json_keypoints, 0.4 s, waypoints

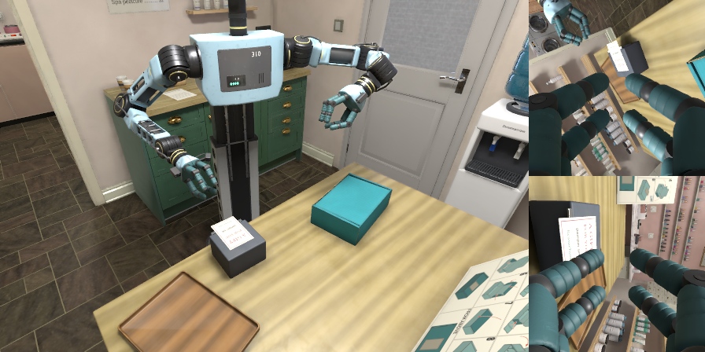R 429 -241 165, 90 34 -26, 24 9 97, 20, tips 18 -18 131, 19 18 131, -19 18 131, -19 -18 131. L 440 145 311, 5 -80 -59, 28 58 -76, 12, tips 18 14 131, 19 -14 131, -19 -14 131, -19 14 131. Base. Camera 1131 -350 663, -77 32 -55, 38 92 -1
{"right": {"points": [320.2, -281.8, 196.4, 423.6, -242.5, 145.9, 433.4, -238.8, 184.4], "thumb": [18.4, -17.8, 131.1], "index": [18.6, 18.3, 130.8], "middle": [-18.6, 18.3, 130.9], "ring": [-18.6, -18.5, 131.4]}, "left": {"points": [434.3, 241.5, 382.4, 444.5, 154.4, 299.0, 435.4, 135.7, 323.5], "thumb": [18.5, 14.2, 130.9], "index": [18.6, -14.1, 131.1], "middle": [-18.6, -14.1, 130.9], "ring": [-18.6, 13.8, 131.1]}, "base": [0.0, 0.0, 0.000]}

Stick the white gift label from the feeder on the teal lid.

{"right": {"points": [333.3, -277.8, 104.6, 442.7, -236.2, 71.1, 446.9, -234.8, 111.1], "thumb": [18.4, -17.9, 131.2], "index": [18.6, 18.9, 131.1], "middle": [-18.6, 18.9, 131.1]}, "left": {"points": [435.3, 241.8, 381.9, 445.5, 154.7, 298.4, 436.4, 136.0, 323.1], "thumb": [18.5, 14.4, 131.3], "index": [18.6, -14.1, 131.5], "middle": [-18.6, -14.2, 131.2], "ring": [-18.6, 13.8, 131.4]}}
